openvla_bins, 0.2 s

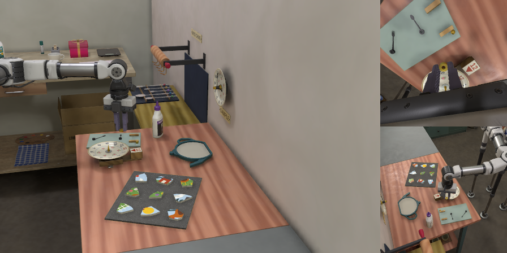R -258 3 1629, 0 92 39, 98 9 -20, 18. Base. Camera 744, 1 -92 -39

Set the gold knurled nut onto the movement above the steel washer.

115 139 97 128 126 128 35 128 128 128
